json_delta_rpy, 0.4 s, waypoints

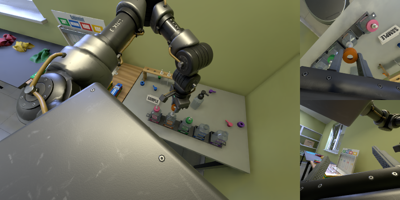R 154 172 263, 14 85 50, 78 -41 47, 110. L 398 150 211, 0 0 -100, 56 83 0, 34. Base. Head 43 56. Camera 101 48 708, 41 38 -83, 68 -73 0

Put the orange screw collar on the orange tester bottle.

{"right": {"position": {"x": 0.3, "y": -0.1, "z": 0.0}}, "left": {"position": {"x": -0.3, "y": -0.8, "z": -18.7}, "grip": 0.28}, "head": {"pan": -0.1, "tilt": 0.0}}
